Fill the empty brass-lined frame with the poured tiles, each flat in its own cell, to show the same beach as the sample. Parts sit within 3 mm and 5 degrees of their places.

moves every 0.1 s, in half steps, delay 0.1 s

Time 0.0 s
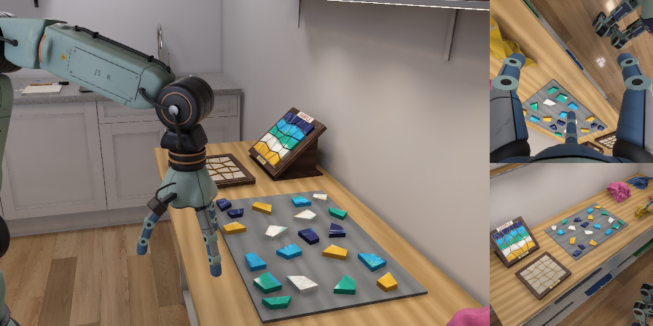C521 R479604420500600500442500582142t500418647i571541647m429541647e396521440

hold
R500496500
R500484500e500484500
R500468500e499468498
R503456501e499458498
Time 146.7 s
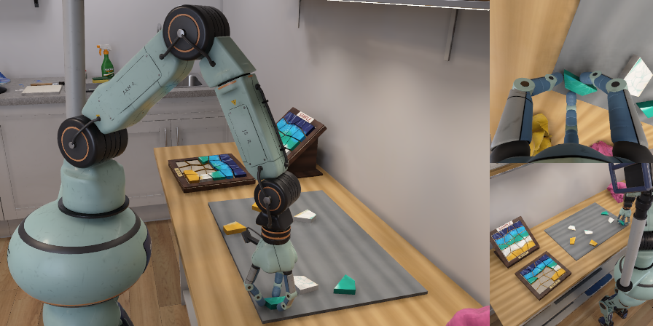C521 R518657453499600498598501519031t500477646i520512647m480512647e478520478

Rt500504500i496497500m504497500
Rt500504501i499500500m500500499
R500502500t500502499i495498498m505498498
Rt500503498i493497497m507497497
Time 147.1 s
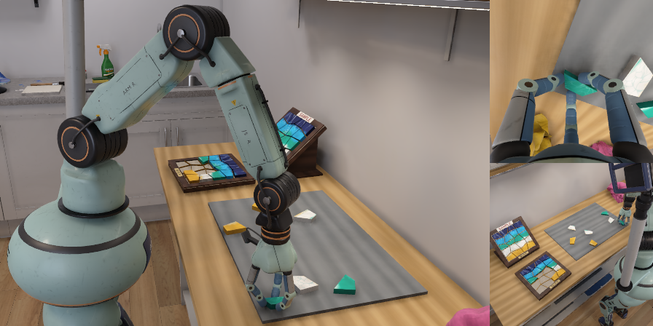C521 R518657453499600498598501519026t500480647i519510647m481511647e478520478

R500498500t500501498i494497497
R500486500i495498498m505499498
R499472503
R498464516500504500500
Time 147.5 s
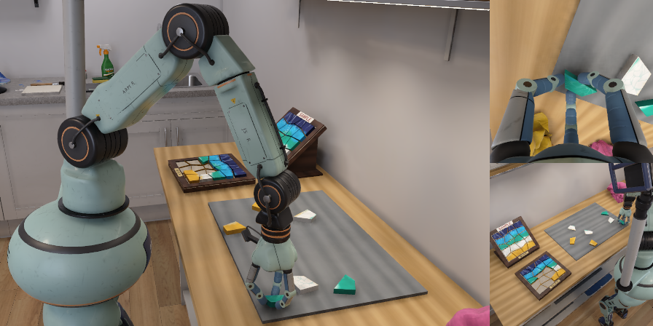C521 R518655453500600498598501519025t500480646i518510647m482509646e477519478

R499464536502508499500t500501500
R498466564502512499500
R496470592504516500500
R492478613506520499500
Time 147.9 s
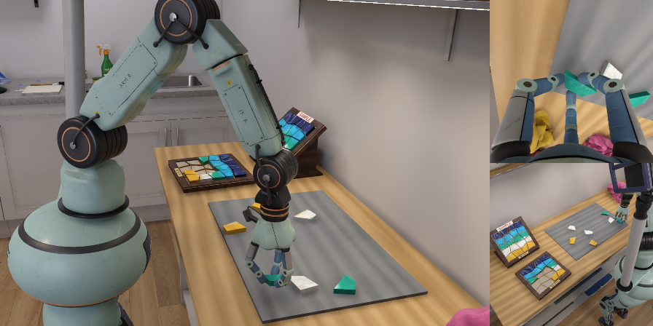C521 R517647464500600499599500511025t500480646i518510647m482510646e473513484

R490484628505524498500i494498497m506500498
R488490633507526497500t500502499
R485498632508526499500i493498497m506499498
R482500631509526500500
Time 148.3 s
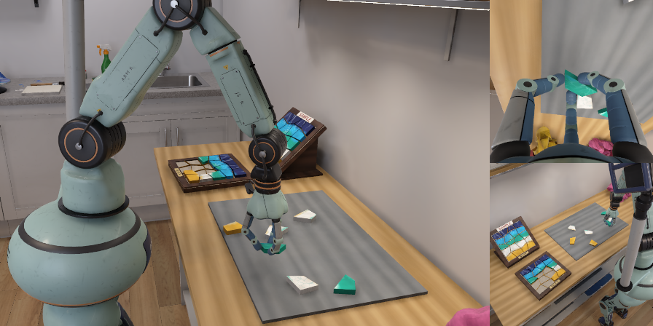C521 R515644491502600503600498493024t500480646i518510646m482510646e469507497

R481500632509526500500
R479500633508526499500
R473502631508526499500
R472500631509526500500
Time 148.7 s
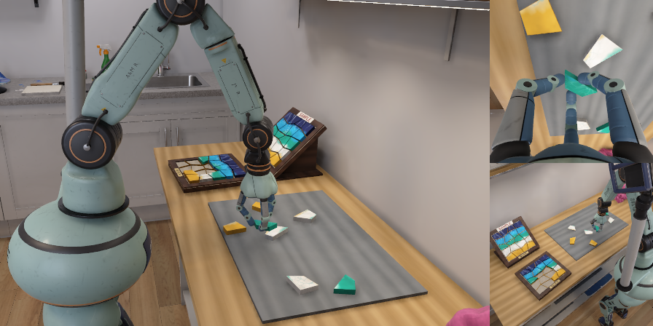C521 R511644520504600506596498474024t500480646i518510646m482510646e466506510

R472500631509524500500
R470500632511524500500
R466500629511526500500m507499498
R465500630510526502500
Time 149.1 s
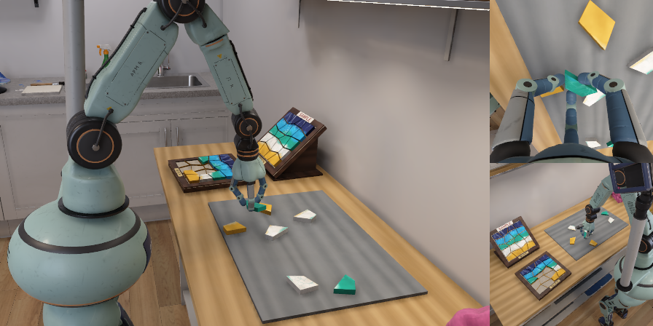C521 R505644549506599511590500456024t500480646i518510646m482510646e463505523

R463500631510526502500
R460500630510526502500
R459500628510524502500
R455500628510524502500
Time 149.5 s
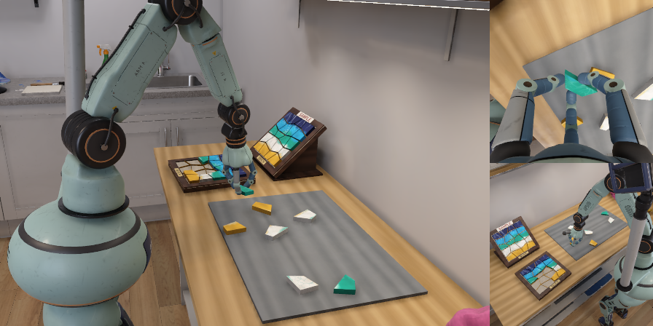C521 R497644577507599515579503439024t500480646i518510646m482510646e459507536

R454500626510524502500
R452502627510526502500
R449502626510526502500
R446500623510524502500t500501500
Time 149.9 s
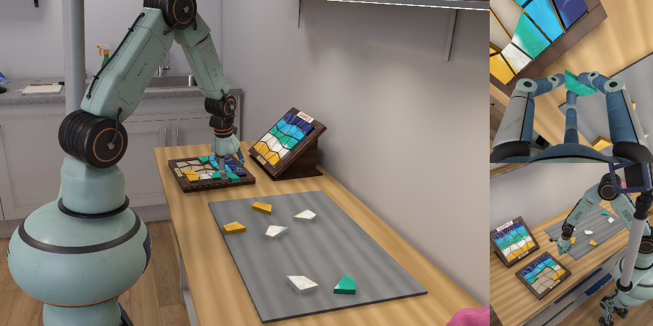C521 R487644604510598519566508425024t500480646i518510646m482510646e454511549

R443500622512524501500
R442500623512524503500
R442500619511524504500i493499498
R448500603508522503500
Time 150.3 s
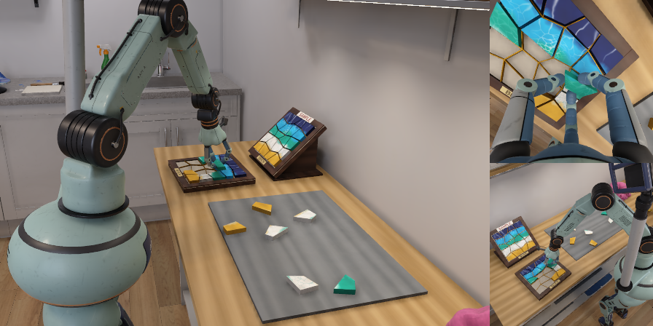C521 R476644632512596524551515415024t500480646i518510646m482510646e447517562

R454502587508518503500
R465508564508512503500
R477512541505508502500t500500499i494499498m505499498
R489508520
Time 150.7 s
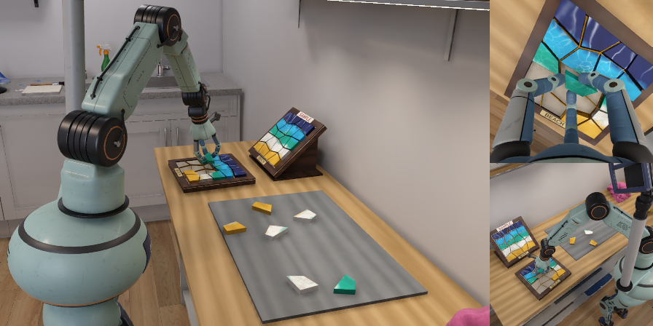C521 R467645649513596526540519410025t500480646i519510647m482510646e442524571

R497504508502502499500
R499502503t500500501
Rt500501500i495498498m504498498
hold
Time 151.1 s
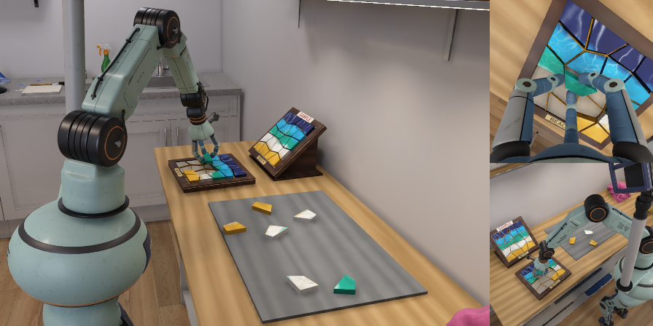C521 R466646651514595527539520410025t500480646i519510647m482510646e441526573

hold
hold
R498506501500496500500
R496514500499494498500
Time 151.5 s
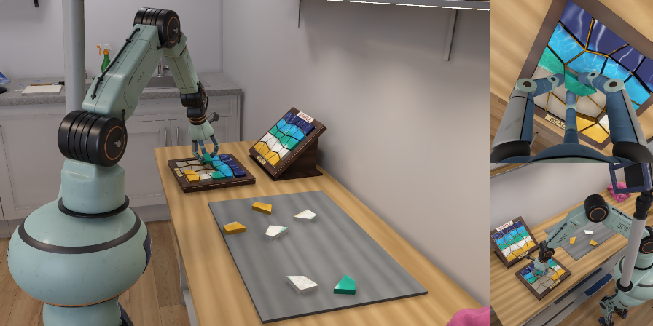C521 R466646651514595527539520410025t500480646i519510646m482509646e441526573

R498520501
R500520500499498498500
R500516500
R500512500i496499499m504500499
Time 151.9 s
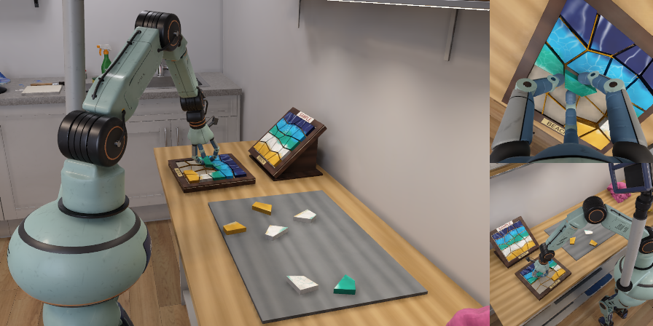C521 R465650651514595527542519411025t500480646i519510646m482509646e441528575

Ri499500500m501500500
Rt500499500i501501500m499501500
Rt500496500i503502500m497501500
Rt500495500i503502499m496502499
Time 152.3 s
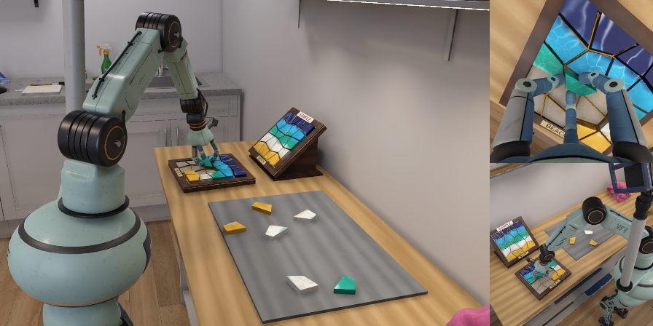C521 R465651651514595527542519411027t500480646i520511647m481510646e441529575

Rt500497500m497502500
Rt500498500i502501500
Rt500498501m499502501
Ri501501501
Rm499501500
Ri500501500
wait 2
R500486500
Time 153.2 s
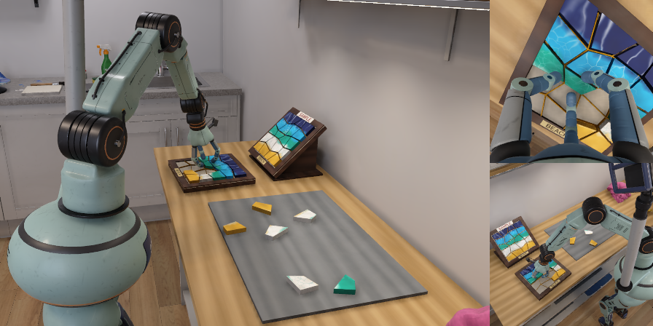C521 R465651651514595527542519411037t500474647i523513647m477513646e441529575

R501472497
R505466487
R513468475t500494500i505503500m495503500
R524480456498498501500
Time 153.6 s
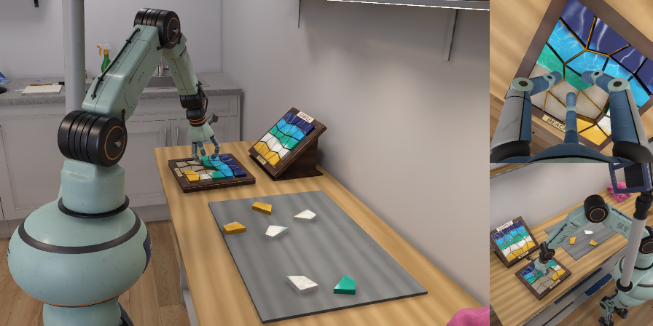C521 R466647650514595527542519411037t500474647i523513647m477513646e441525573

R536494438496498502500i504502500
R542500424495498502500t500499500
R549500414494496501500
R550500412496496500500
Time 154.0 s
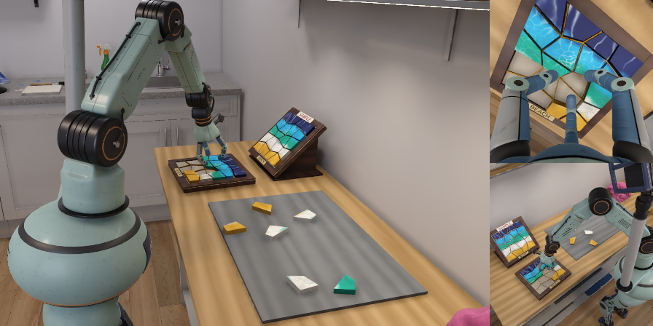C521 R473644637513596525543518411048t500468647i527516647m472516646e445519565

R549500410496496502500
R549500410495496502500
R549500410494496501500
R550500412494498501500
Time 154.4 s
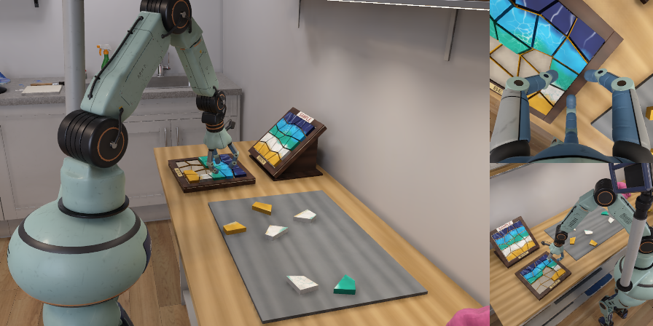C521 R483644617511597523546516412048t500468647i528516647m472516646e451514555

R550500412494498501500
R549502410494496501500
R549500410494496501500
R549500410495496502500
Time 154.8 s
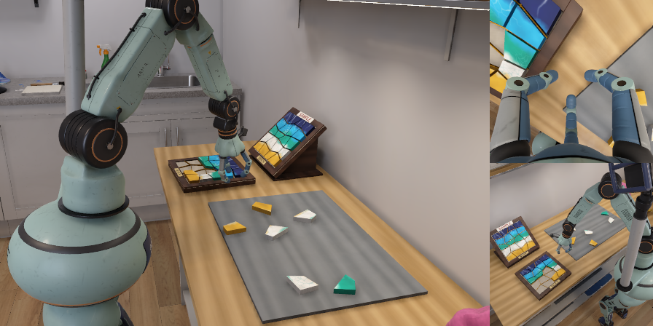C521 R494644597510598520548513413048t500468647i528516647m472516646e456511546

R551500409495496502500
R551500409494496501500
R549500410494498501500
R549502410494498501500
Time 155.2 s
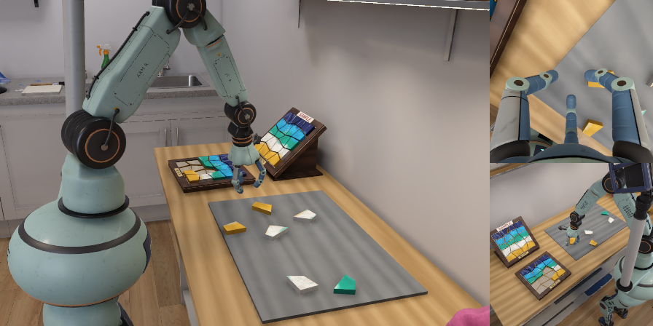C521 R504644576508598517550511414048t500468647i528516647m472516646e462509536

R549502410494496501500
R549500410494496501500
R549500410494496501500
R549500410495496502500
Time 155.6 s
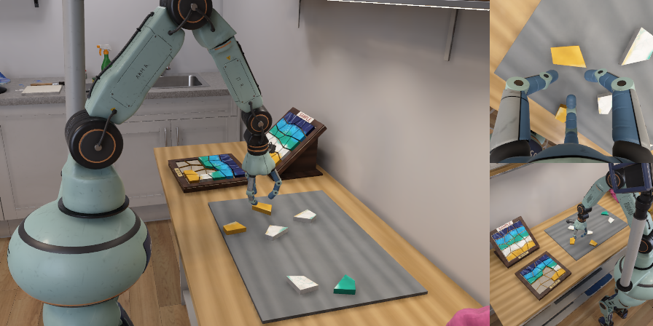C521 R515644556506599514552508415048t500468647i528516647m472516646e467509527

R549500410495496502500
R550500412496496500500
R549500410496496500500
R549500410494498501500
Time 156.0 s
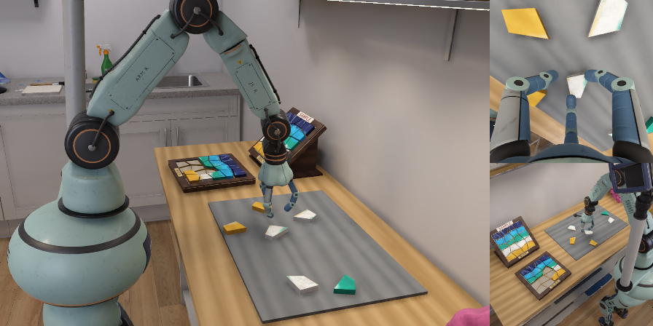C521 R525644536505599511555507417048t500468647i528516647m472516646e472511518

R551500409494498501500
R550500412494496501500
R549500410495496502500
R549500410495496502500
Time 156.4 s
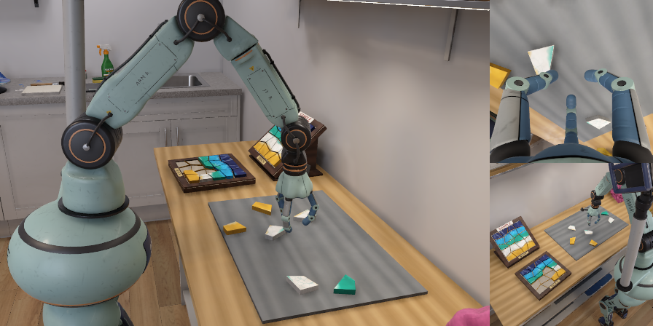C521 R536644516503600508557505418048t500468647i528516647m472516646e478515509

R549502410494496501500
R549500410494496501500
R550500412
R550506412496498502500
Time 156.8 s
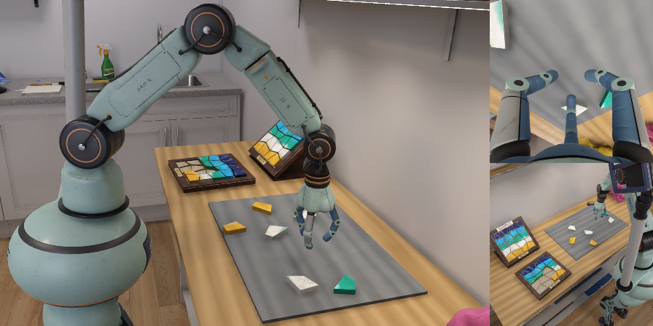C521 R546644496501600504559503420048t500468647i528516647m472516646e483520500

R547512411495496502500
R543518421494496501500
R537522435496498500500
R527522453
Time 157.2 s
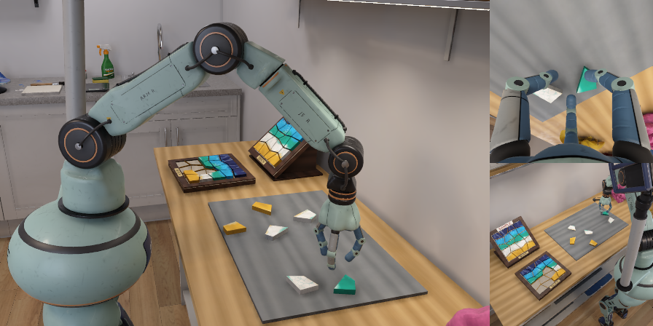C521 R556646477499600502561502421048t500468647i528516647m472516646e490530491

R518518468497498499500
R510510482
R504504494
hold
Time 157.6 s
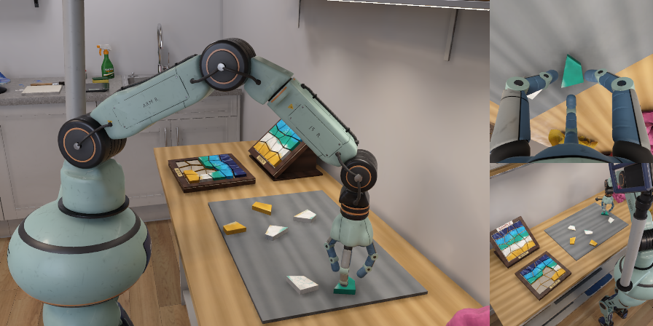C521 R561650469499600500562501422048t500468647i528516647m472516646e493536487

hold
hold
R501510502
R501520502499498498500
R503526501
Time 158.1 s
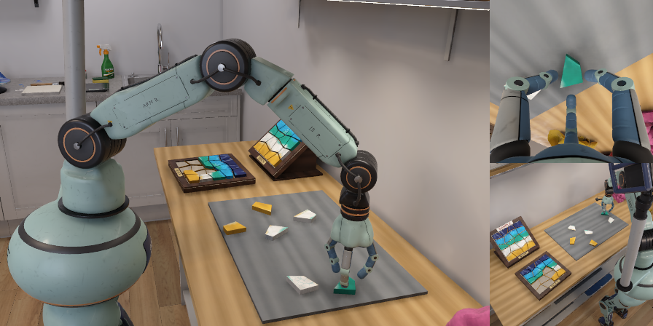C521 R561651469499600500562500422048t500468647i528516647m472516646e493537487

R502526499t500505500i496498500m504498500
R500520500
R500512500t500505500i496498500m504498500
Rt500505500i496497500m504498500
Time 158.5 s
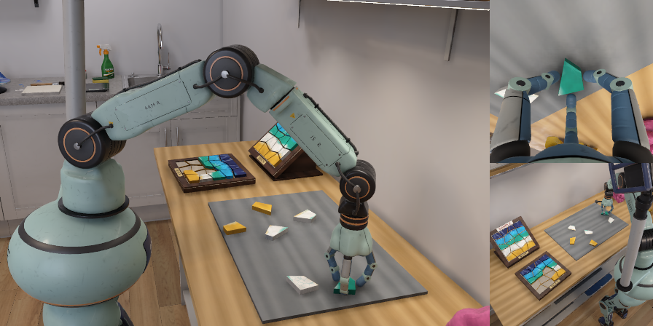C521 R561656469500600500563500422042t500472647i525515647m474515646e495539487

Rt500505500i496497500m504498500
Rt500501500i499499500m501500500
Rt500504498i495497498m505497498
Rt500507497i491495496m508495496
R500498500
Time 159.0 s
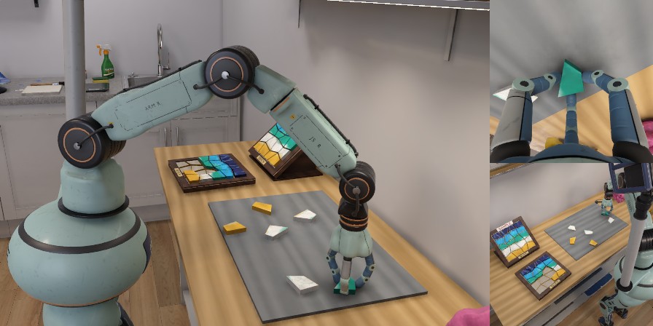C521 R561657469500600500563500422036t500475647i523513647m477514647e495540487

R500486500
R499472503i493495497m507496498
R491464515499498498500
R483464530499496498500
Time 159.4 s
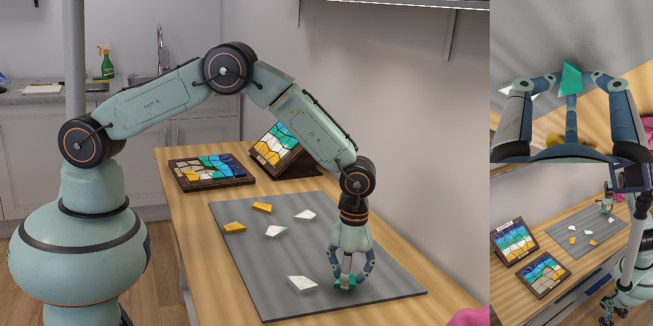C521 R561653469501600500563499422035t500475647i522513646m477513646e494538487

R471466553499494498500
R458470572499490498500
R449476591500488496500
R443482603499486494500
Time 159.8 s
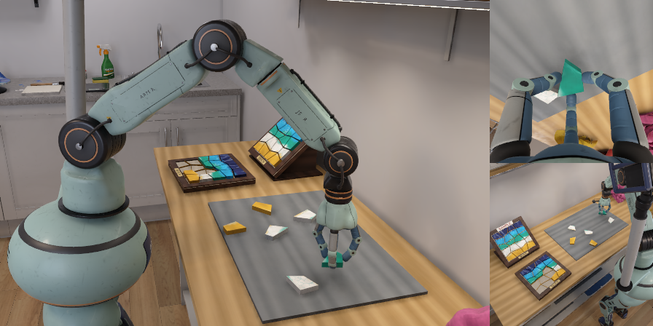C521 R554646482503600499568497426035t500475647i522513646m477513646e488527494

R439490607498486495500
R439496607498486496500
R440500606500486496500
R441502603500486496500
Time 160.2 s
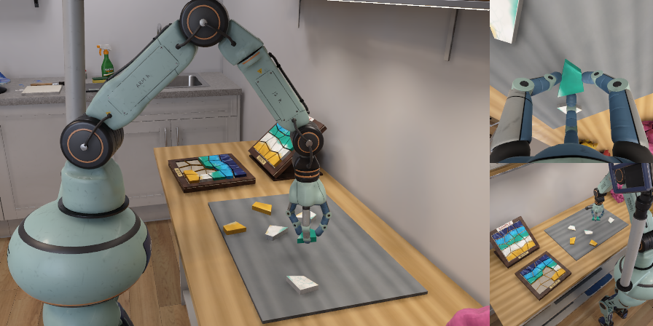C521 R541644506508600498575493434035t500475647i522513646m477513646e480516506

R440500606498486496500
R439500609498486496500
R440500606500486496500
R440500606500486496500
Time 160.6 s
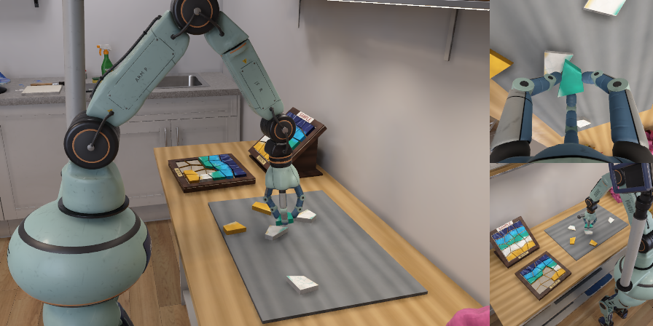C521 R528644530512599497581488443035t500475647i522513646m477513646e472511518

R440500606498488496500
R439500607498486495500
R439500607498486495500
R439500607498486496500i493494497
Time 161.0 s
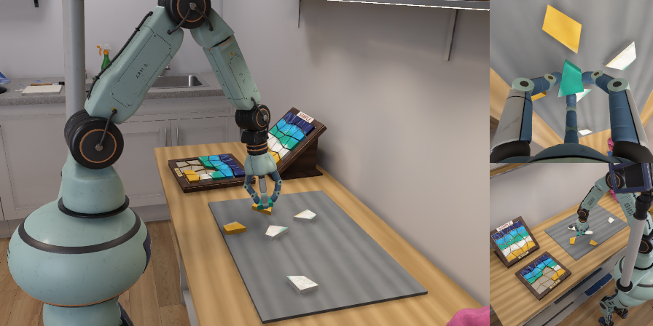C521 R516644553517599496586484452035t500475647i522513646m477513646e465509529

R440502606498486496500
R440502606498486496500
R440500606498486496500
R440500606498486495500
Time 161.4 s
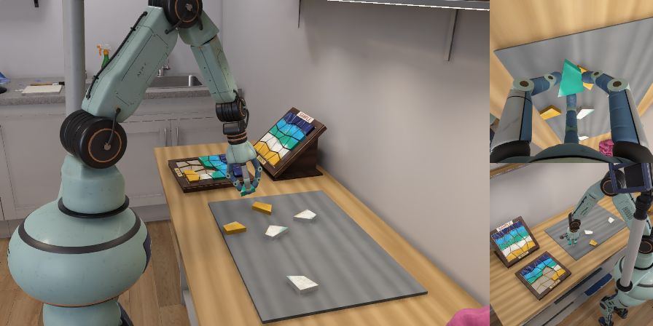C521 R503644577521598496590479461035t500475647i522513646m478513646e458510542

R439500607498486495500
R439500607498488496500
R439500607498488496500
R440500604496486495500
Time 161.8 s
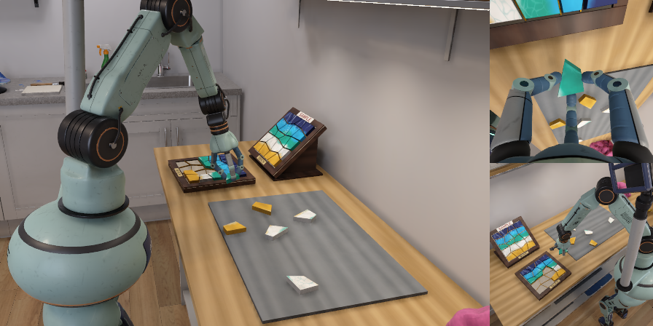C521 R490644600525597495592475471035t500475647i522513646m478513646e451513555

R440500606496486495500
R441502603496486495500
R447502592498488496500
R456500577498490496500
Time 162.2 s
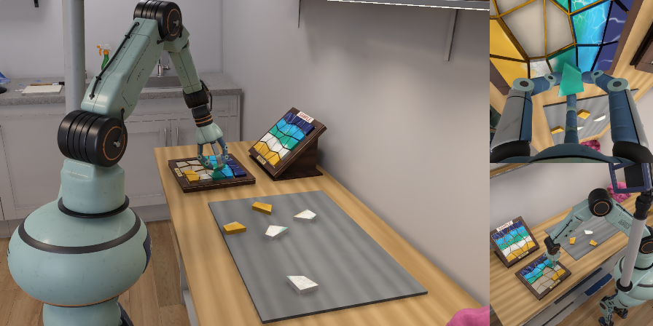C521 R477644623529596494594470482035t500475647i522513646m478513646e443520567

R469504558499492498500
R480510538499494498500
R489508520
R495504509
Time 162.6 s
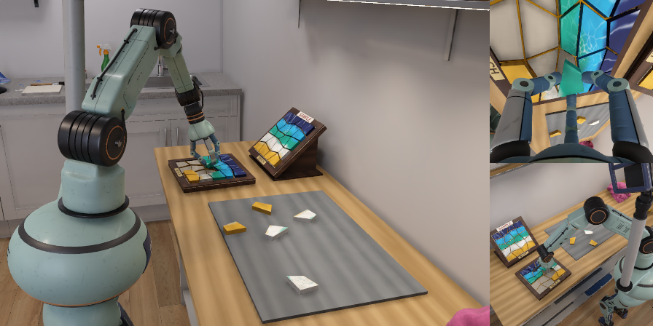C521 R471646635531595494594468487035t500475647i522513646m478513646e438526575

hold
hold
hold
Ri493494497m506495497
hold
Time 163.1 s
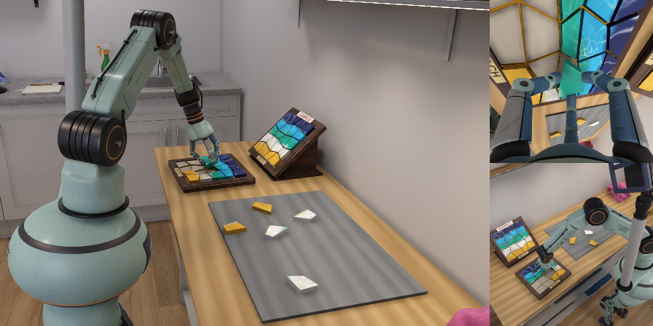C521 R471646635531595495594468487035t500475647i522513646m478513646e438527576

R500500500
hold
hold
R500508500499500503500
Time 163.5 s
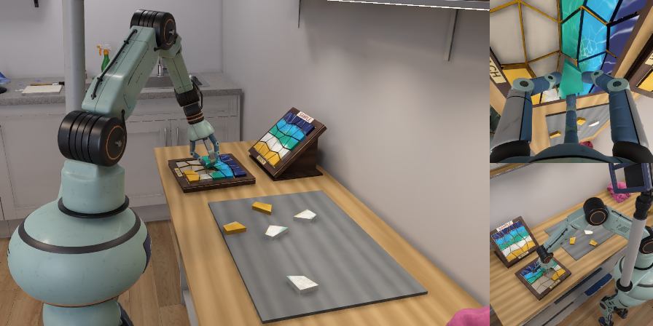C521 R471646635531595495594469487035t500475647i522513646m478513646e438527576

R501516497498500505500
R501522497
R499524498
R500520500
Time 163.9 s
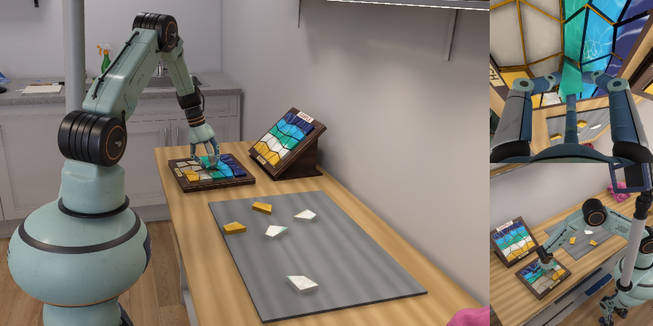C521 R471649635529596494595471487035t500475647i522513646m478513646e439529577

R500514500t500505498i495496498m504497498
R500508500t500502499i498498499m502499499
Rt500499500i501501500m499501500
Rt500497500i503502500m497502500
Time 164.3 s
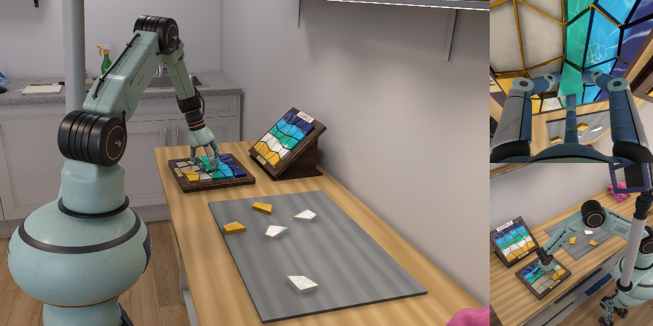C521 R471652635529596494595471487036t500474647i523513647m477513646e439531578

Rt500496500i504502500m496502500
hold
Rt500498500m499500500
Ri503501500
Ri503502501
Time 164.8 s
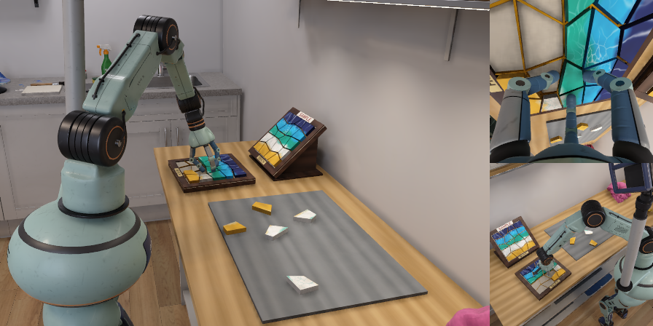C521 R471652635529596494595471487044t500470647i526515646m474515646e439531578

hold
Ri502501501
Ri502501500
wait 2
R500486500
R501472497i500499500
R505466487499500503500t500499500i499499500
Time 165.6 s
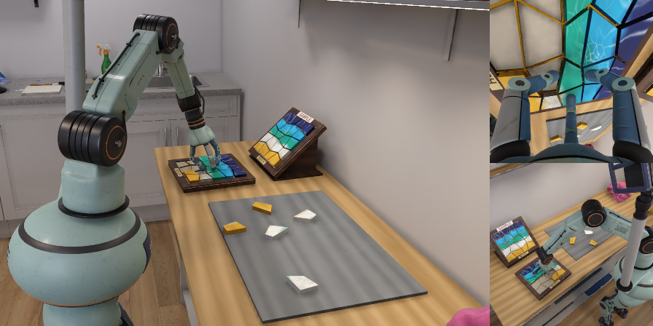C521 R471650635529596494595471487046t500470647i529516646m474515646e439530577

R513466475t500497500i501501500m497502500
R524478456500498504500t500497500i501501500
R535492436501496506500
R543500421501496506500
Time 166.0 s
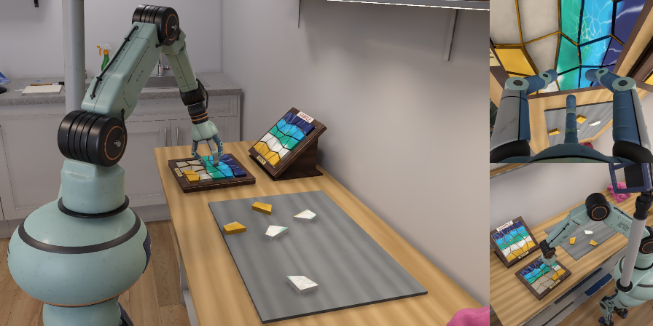C521 R475644627526596495596473488050t500467647i529517647m471516646e441524572

R548500412499498507500
R549500410500498509500
R549500410500496509500
R550500407499496507500
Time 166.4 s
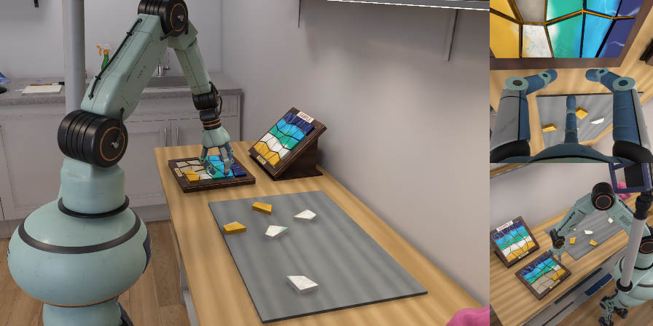C521 R485644608521598496597479491051t500466647i529517647m471516646e447517561

R550500407499496507500
R550500407499496507500
R550500407501496508500
R548500408501496508500
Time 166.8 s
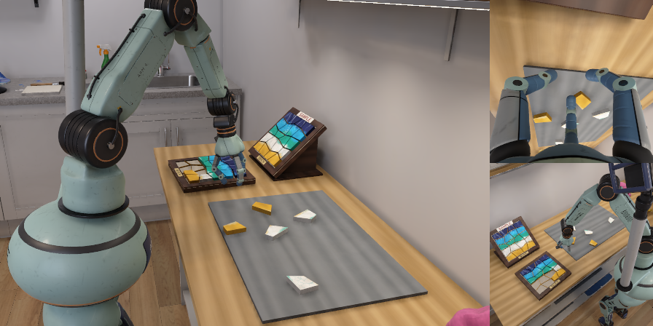C521 R495644587515599497599485494051t500466647i529517647m471516646e454512550

R550498407499496507500
R548500408499496507500
R548500408499498507500
R550500407499496507500
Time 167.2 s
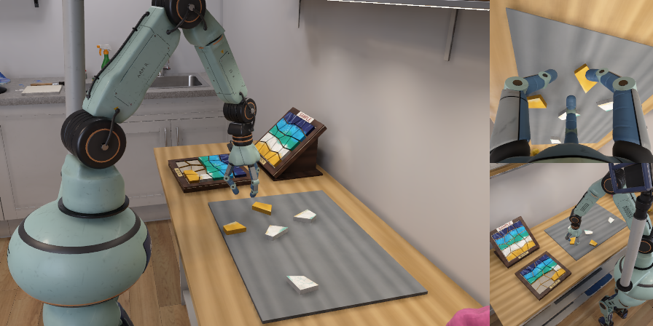C521 R505644567509600498600491497051t500466647i529517647m471516646e461510539

R550500407499496507500
R548506408499496507500
R547512411501496506500
R543518421501496506500
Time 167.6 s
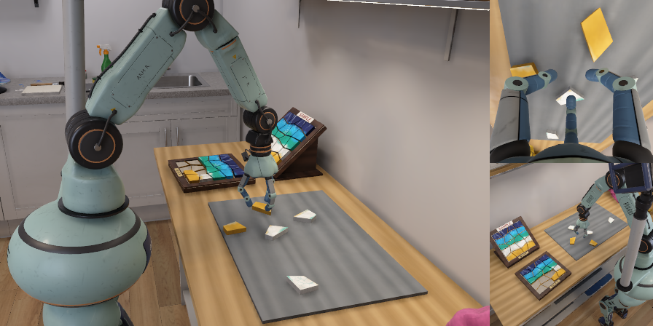C521 R516645546503600499600497500051t500466647i529517647m471516646e468510528

R536522433501498506500
R526522451500498504500
R517518466
R510510482
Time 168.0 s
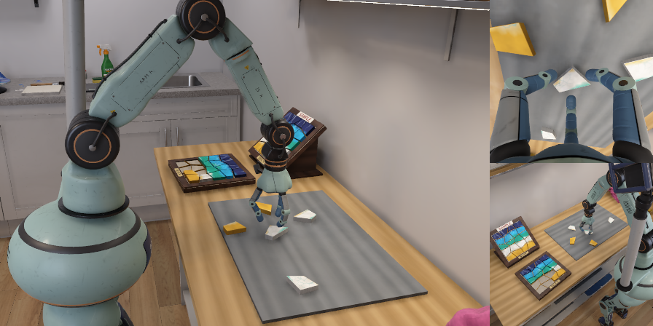C521 R522650533499600500600501501051t500466647i529517647m471516646e475514521

R504504494
hold
R500500500
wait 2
R500510500
